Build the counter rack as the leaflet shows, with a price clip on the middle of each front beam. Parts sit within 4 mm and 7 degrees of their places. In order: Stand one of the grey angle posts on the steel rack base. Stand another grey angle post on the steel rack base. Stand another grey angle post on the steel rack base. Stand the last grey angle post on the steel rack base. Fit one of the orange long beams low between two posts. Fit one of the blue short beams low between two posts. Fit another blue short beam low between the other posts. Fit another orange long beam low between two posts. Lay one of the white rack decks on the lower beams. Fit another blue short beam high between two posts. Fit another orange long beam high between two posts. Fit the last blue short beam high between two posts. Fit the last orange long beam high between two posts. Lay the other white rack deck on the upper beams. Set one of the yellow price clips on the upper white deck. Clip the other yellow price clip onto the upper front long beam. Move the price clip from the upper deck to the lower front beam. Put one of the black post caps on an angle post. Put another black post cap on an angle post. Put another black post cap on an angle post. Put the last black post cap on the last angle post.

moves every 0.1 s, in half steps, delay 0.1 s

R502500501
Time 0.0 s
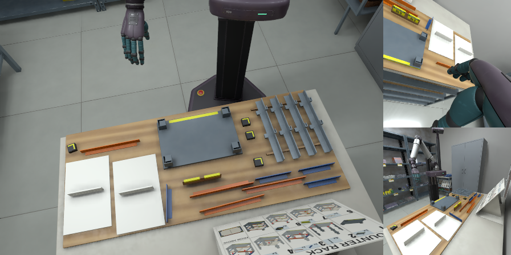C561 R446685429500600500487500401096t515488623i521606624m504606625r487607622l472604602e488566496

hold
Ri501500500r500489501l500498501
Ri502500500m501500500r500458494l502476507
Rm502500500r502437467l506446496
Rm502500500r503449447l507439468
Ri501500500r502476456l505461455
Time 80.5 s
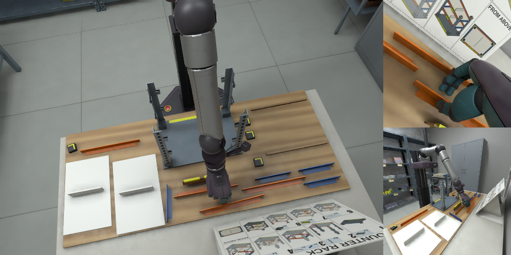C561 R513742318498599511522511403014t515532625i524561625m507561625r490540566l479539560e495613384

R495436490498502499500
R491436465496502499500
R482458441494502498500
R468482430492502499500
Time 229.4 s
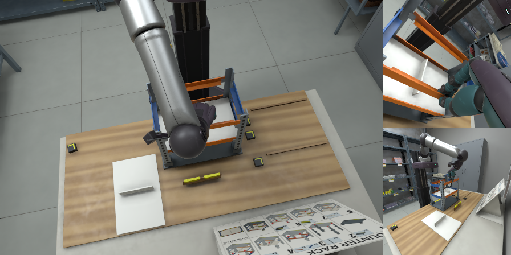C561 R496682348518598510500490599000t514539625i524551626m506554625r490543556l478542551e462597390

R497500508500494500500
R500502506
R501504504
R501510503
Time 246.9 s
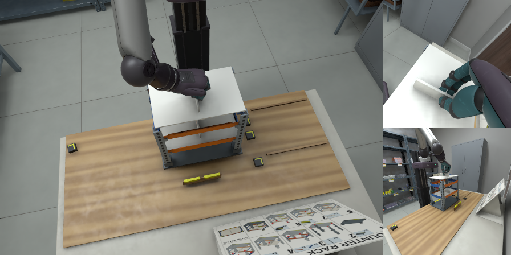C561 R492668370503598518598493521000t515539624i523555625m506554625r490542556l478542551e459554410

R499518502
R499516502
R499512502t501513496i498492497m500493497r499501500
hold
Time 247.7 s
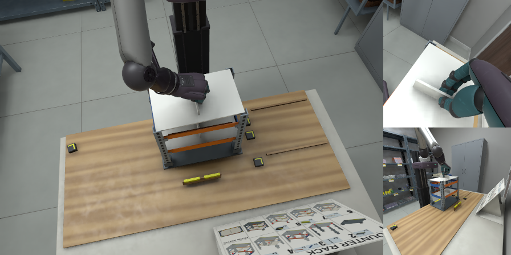C561 R492672370503598518598493521000t515539624i523554625m507554626r489543556l478542551e458557408

R503536503497502501500
R501532503497502501500
R501524503
R501520504
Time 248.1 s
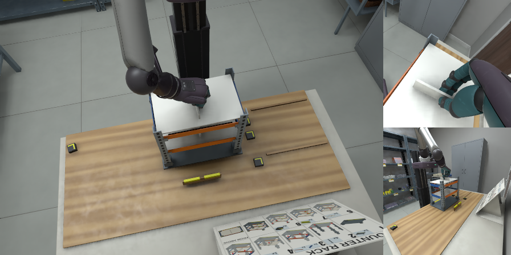C561 R492678370502599517598495520000t515539624i523554625m507554626r489543556l478542551e457560407

hold
hold
hold
hold
R501500503
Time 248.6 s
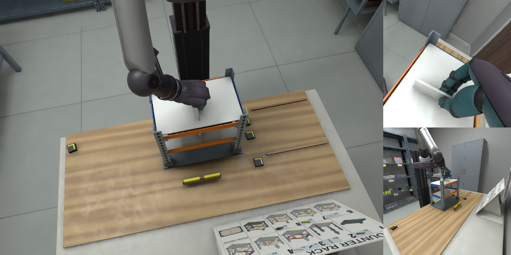C561 R492680370502599516598495520000t515539624i523554625m507554626r489543556l478542551e457561406

R499502502
R499508502
R500514500
R501518503
R501516503
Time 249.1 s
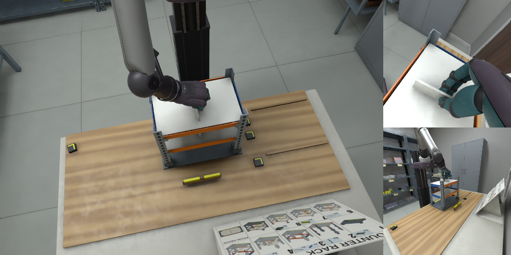C561 R492681370502599516598495520000t515539624i523554625m507554626r489543556l478542551e457562405

R499510502
hold
hold
hold
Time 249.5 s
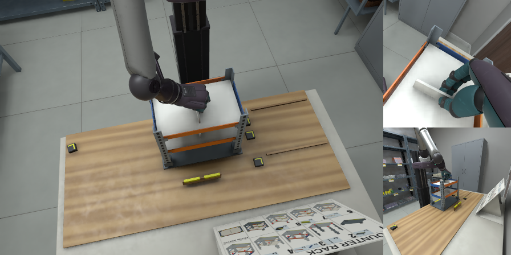C561 R492684370502599516598495520000t515539624i523554625m507554626r489543556l478542551e456564404

R501500503t501508498i500496499m499496499
Rt500501500i500499500m500499500
Rt500498500i500502500m500502500
Rt500496500i500504500m500504500
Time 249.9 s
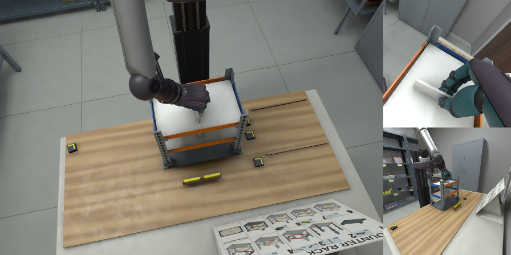C561 R492684370502599516598495520001t515538625i523555625m506555626r489543556l478542551e456564404

Rt500492499i500509499m500510499r500499502l500499501
Rt500492499i500507500m500508499r500498503l500499504
Rt500495500m500505500r501497505l500499503
Rt500499500m500501500r500499506l501499505
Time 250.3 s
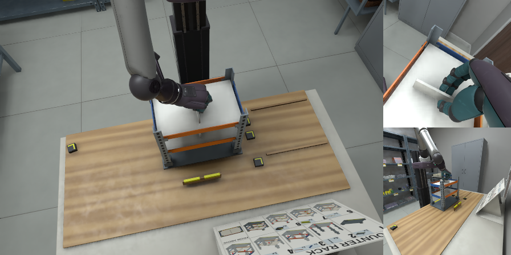C561 R492684370502599516598495520016t515531624i523562625m507563625r490542558l478541552e456564404

R499488502i501500500
R499468502r500500504l500500503
R499450502r500500502l500500502
R501444503r500500502
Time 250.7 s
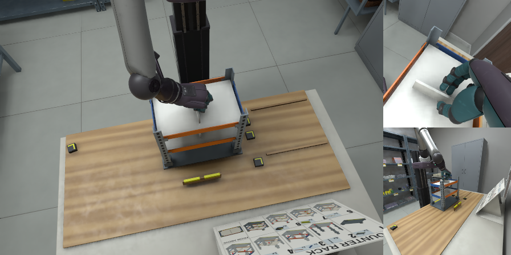C561 R492681370502599516598495520018t515530624i524563625m507564625r490540565l478540558e457561406

R501454504r500500501
R501472503l501500501
R499488502
Rl501499501
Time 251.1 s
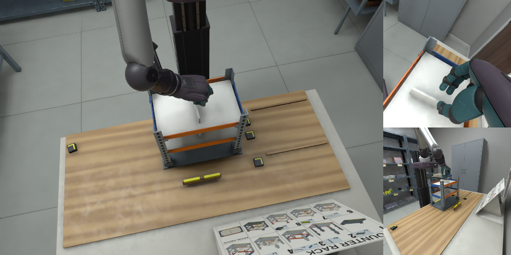C561 R492674370502599516598495520018t515530624i524563625m507564625r490540566l479540559e457557408

hold
hold
Rt501490500i498497500m499497500
hold
Rt500490500m499497500
